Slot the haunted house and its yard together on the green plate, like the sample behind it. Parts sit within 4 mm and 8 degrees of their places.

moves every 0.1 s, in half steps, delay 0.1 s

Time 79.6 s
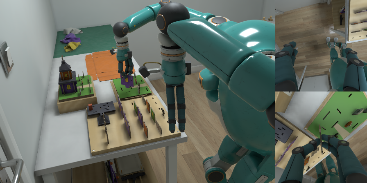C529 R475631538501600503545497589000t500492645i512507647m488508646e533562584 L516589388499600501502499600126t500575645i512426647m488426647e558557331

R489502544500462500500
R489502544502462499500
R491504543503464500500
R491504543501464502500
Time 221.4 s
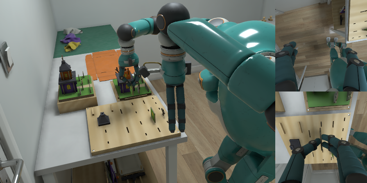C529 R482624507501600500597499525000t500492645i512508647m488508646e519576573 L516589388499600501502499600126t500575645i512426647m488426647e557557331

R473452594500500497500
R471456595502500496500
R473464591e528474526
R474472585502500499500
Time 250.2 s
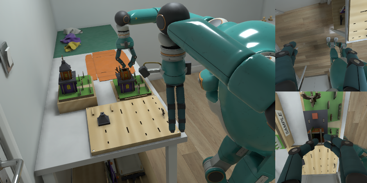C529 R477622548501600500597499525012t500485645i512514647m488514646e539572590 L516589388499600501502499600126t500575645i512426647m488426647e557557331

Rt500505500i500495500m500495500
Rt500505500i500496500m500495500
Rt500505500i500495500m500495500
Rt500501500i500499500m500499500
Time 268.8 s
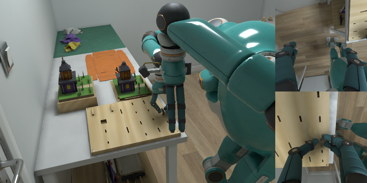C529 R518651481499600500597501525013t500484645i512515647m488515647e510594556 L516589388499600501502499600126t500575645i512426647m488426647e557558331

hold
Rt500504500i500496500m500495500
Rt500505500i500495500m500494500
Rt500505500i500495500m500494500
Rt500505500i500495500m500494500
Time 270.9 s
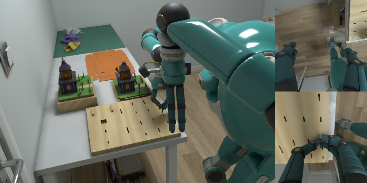C529 R517644482499600500597501525000t500491645i512508646m488507646e510590557 L516589388499600501502499600126t500575645i512426647m488426647e557558331

R461438560
R455440569500500497500
R449440574
R449446577
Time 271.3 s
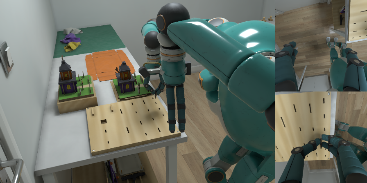C529 R508630496500600500597500525000t500491645i512508646m488507646e519578572 L516589388499600501502499600126t500575645i512426647m488426647e558557331

R449448580502500499500
R449450580
R446452579502500499500
R446456579500500497500
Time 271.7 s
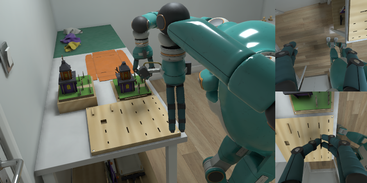C529 R498620511501600500597499525000t500491645i512508646m488507646e526573580 L516589388499600501502499600126t500575645i512426647m488426647e558557331

R446458582
R446460582502500499500
R449464577
R452470572502500499500
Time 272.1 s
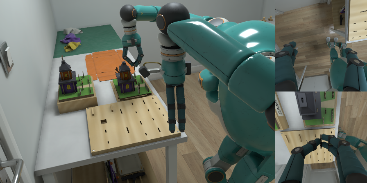C529 R486611528503600500597497525000t500491645i512508646m488507646e531570584 L516589388499600501502499600126t500575645i512426647m488426647e558557331

R458478562e506480501
R463484553e508472501
R471490544
R478500533502502499500
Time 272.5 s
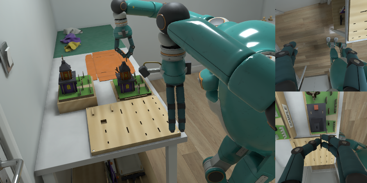C529 R477605542504600500597496525000t500491645i512508646m488507646e533565585 L516589388499600501502499600126t500575645i512426647m488426647e558557331

R486504521
R493508511
R497506505501500502500
hold
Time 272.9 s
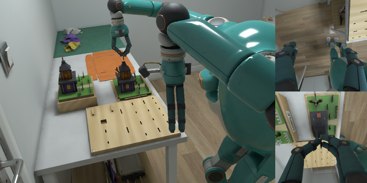C529 R473606547505600501597495524000t500491645i512508646m488507646e533566585 L516589388499600501502499600126t500575645i512426647m488426647e558557331

hold
hold
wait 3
R500502500500498500500
R500504500
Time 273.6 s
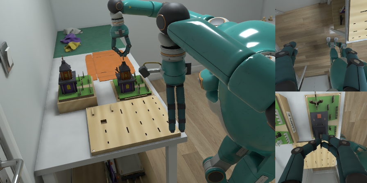C529 R473606547505600501597495524000t500491645i512508646m488507646e533566585 L516589388499600501502499600126t500575645i512426647m488426647e558557331

R500506500500496500500
R500508500500494500500
R500508500
R500506500500498500500
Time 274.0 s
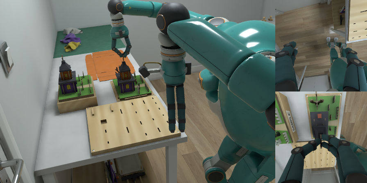C529 R473608547505600501596495527000t500491645i512508646m488507646e533566585 L516589388499600501502499600126t500575645i512426647m488426647e558557331

R500504500
R501504502
R501506502
R500508500
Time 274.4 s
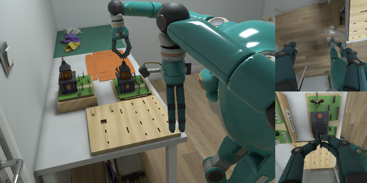C529 R473609547505600501596495528000t500491645i512508646m488507646e533566585 L516589388499600501502499600126t500575645i512426647m488426647e558557331

R500506500
R500506500
hold
hold
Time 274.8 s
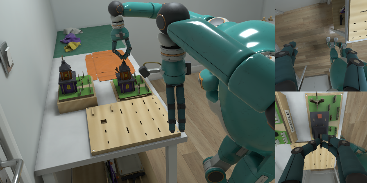C529 R473610547505600501596495528000t500491645i512508646m488507646e534567586 L516589388499600501502499600126t500575645i512426647m488426647e558557331

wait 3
R500502500
R500504500
R500506500
Rt500506498i500495498m500495498
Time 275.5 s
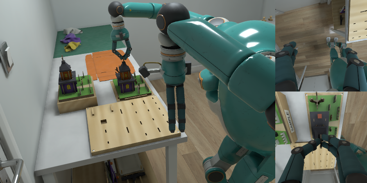C529 R473611547505600501596495528000t500491645i512508646m488507646e534567586 L516589388499600501502499600126t500575645i512426647m488426647e558557331

R500502500t500502499i500498499m500498499
Rt500499500i500501500m500501500
Rt500498500i500502500m500502500
Rt500497500i500504500m500503500
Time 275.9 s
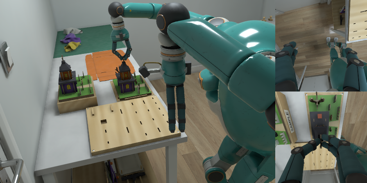C529 R473611547505600501596495528001t500490645i512509646m488508647e534567586 L516589388499600501502499600126t500575645i512426647m488426647e558557331

Rt500496500i500504500m500504500
Ri500504500m500505500
hold
Rt500498500i500502500m500503500
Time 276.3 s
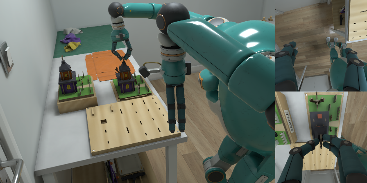C529 R473611547505600501596495528009t500486645i512513646m488512647e534567586 L516589388499600501502499600126t500575645i512426647m488426647e558557331

hold
hold
hold
R500490500
R500478500t500495500i500505500m500505500
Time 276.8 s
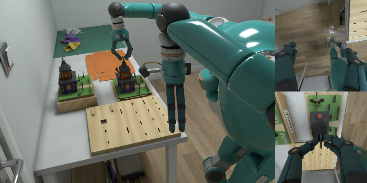C529 R474611547505600501596495528013t500484645i512514646m488515647e534567586 L516589388499600501502499600126t500575645i512426647m488426647e558557331

R503462500t500487500i500513500m500513500
R510452502i500513500
R527452511t500491500m500509500
R548458521
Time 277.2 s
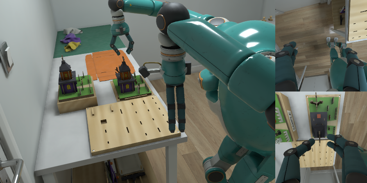C529 R476601548504600501596495528037t500472645i512526646m488526647e535564586 L516589388499600501502499600126t500575645i512426647m488426647e558557331

R569468529498500501500
R580478533
R582486534
R575492530
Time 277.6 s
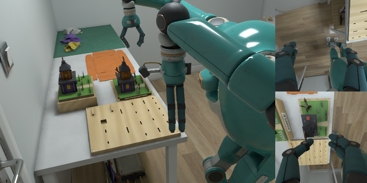C529 R490596554503600501596497528040t500471645i512528646m488528647e546561592 L516589388499600501502499600126t500575645i512426647m488426647e558557331

R561496525
R546498519
R531500513
R519500508
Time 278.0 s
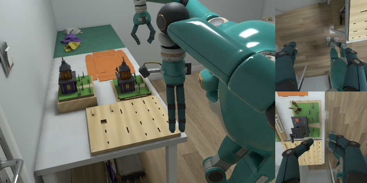C529 R502596559504600500596496528040t500471645i512528646m488528647e561557597 L516589388499600501502499600126t500575645i512426647m488426647e558557331

R508500504
hold
hold
hold
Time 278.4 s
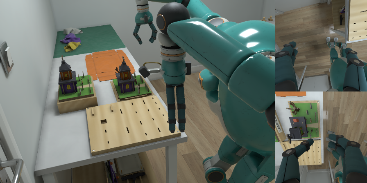C529 R504596560504600500596496528040t500471645i512528646m488528647e563557598 L516589388499600501502499600126t500575645i512426647m488426647e558557331

hold
hold
hold
hold
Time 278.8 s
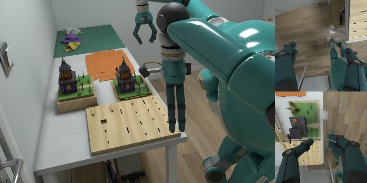C529 R504596560504600500596496528040t500471645i512528646m488528647e563557598 L516589388499600501502499600126t500575645i512426647m488426647e558557331

hold
hold
hold
hold
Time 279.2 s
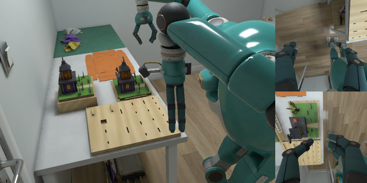C529 R504596560504600500596496528040t500471645i512528646m488528647e563557598 L516589388499600501502499600126t500575645i512426647m488426647e558557331

done
